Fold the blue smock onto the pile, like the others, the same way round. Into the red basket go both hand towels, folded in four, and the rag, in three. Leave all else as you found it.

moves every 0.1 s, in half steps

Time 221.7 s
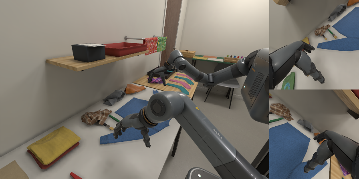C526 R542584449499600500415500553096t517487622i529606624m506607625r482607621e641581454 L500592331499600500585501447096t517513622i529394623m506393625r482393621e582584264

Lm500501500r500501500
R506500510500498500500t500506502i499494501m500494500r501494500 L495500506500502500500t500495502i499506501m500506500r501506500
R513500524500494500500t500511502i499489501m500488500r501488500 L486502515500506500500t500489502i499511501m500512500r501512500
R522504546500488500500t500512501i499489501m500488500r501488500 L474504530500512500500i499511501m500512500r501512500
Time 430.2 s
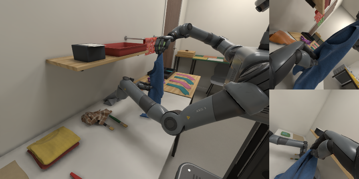C526 R541528444466586462422451460000t515539623i524550625m506549625r487547621e661518486 L528587438598517509509500400000t516460624i524447626m506450626r487453621e542584342

hold
hold
L502500501
L503500499
L503500499
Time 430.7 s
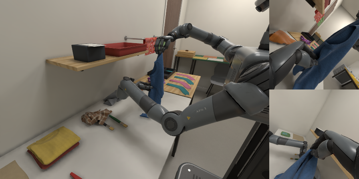C526 R541528444466586462422451460000t515539623i524550625m506549625r487547621e661518486 L529587438598517509509500400000t516460624i524447626m506450626r487453621e543584342

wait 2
L503498499
hold
L503500499
hold
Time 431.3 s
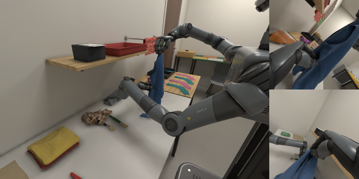C526 R541528444466586462422451460000t515539623i524550625m506549625r487547621e661518486 L530587438598517509509500400000t516460624i524447626m506450626r487453621e543584341

hold
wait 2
R502500501500502500500 L496498494499496502500
R502500501497506501500 L491494487497488505500
R500500500495510502500 L486490478497480510500
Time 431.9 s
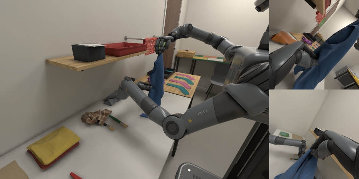C526 R541528444464585462421451463000t515539623i524550625m506549625r487547621e662518486 L528586436597520514515499401000t516460624i524447626m506450626r487453621e543586339

R501500498495512502500 L486486471496476512500
R503500499495512502500 L484484470496472512500
R502500501495512502500 L482480469497472510500
R501500503495514502500 L482478469497472510500
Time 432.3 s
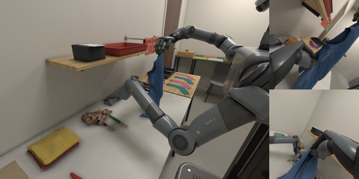C526 R541528444460583462419448473000t515539623i524550625m506549625r487547621e666516485 L524583430590529533535499406000t516460624i524447626m506450626r487453621e547591327

R501500503495514502500 L483478471496472512500
R503502504495514502500 L485476472494474513500
R503502504495512502500 L484474470492474512500
R501500503495512502500 L482470469489476513500
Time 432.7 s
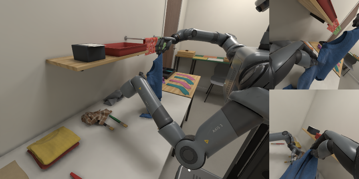C526 R541529445455581463417447483000t515539623i524550625m506549625r487547621e670513483 L520578424579539548553499415000t516460624i524447626m506450626r487453621e549593316

R501502503495514502500 L482466469489476513500
R500502504495514502500 L481460471489476513500
R502502505495512502500 L484458470488476512500
R502500505495512502500 L483456471489474513500
